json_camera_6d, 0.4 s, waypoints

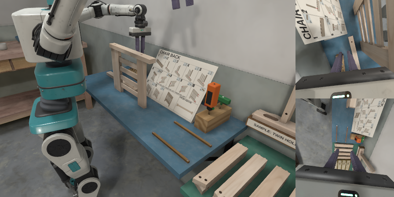R 109 -296 580, 20 88 42, 80 -40 45, 48. L -49 -280 1194, -2 89 46, -86 21 -46, 20. Base. Camera 563, 1 -87 -49
{"right": {"position": [0.109, -0.296, 0.580], "rotation": [-0.562, -0.248, 0.789, 0.801, -0.399, 0.445], "gripper": 0.048}, "left": {"position": [-0.049, -0.280, 1.194], "rotation": [0.505, 0.405, -0.762, -0.863, 0.214, -0.458], "gripper": 0.020}, "base": [0.000, 0.000, 0.000]}

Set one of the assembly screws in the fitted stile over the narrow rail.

{"right": {"position": [0.109, -0.296, 0.580], "rotation": [-0.562, -0.247, 0.790, 0.802, -0.399, 0.445], "gripper": 0.048}, "left": {"position": [-0.080, -0.254, 1.340], "rotation": [0.470, 0.424, -0.775, -0.883, 0.215, -0.418], "gripper": 0.020}, "base": [0.000, 0.000, 0.000]}
